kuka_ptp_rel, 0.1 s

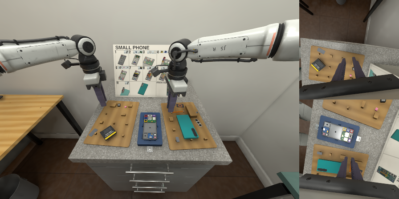R joints 115 18 -119 80 -62 75 -44, 520 -98 59, 1 1 -100, 99 11 1, 14. L joints 106 34 -105 73 104 -88 -38, 560 231 64, 0 0 -100, 97 25 0, 27. Torso joints 309. Base. Head 0 40. Camera 155 0 418, 77 0 -64, 0 -100 0

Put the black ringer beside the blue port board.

R: PTP_REL {A1 0.35, A2 3.30, A3 -0.22, A4 1.11, A5 -1.39, A6 0.76, A7 -4.84}
L: PTP_REL {A1 -0.78, A2 -2.69, A3 0.48, A4 -2.94, A5 0.03, A6 -0.14, A7 -0.14}
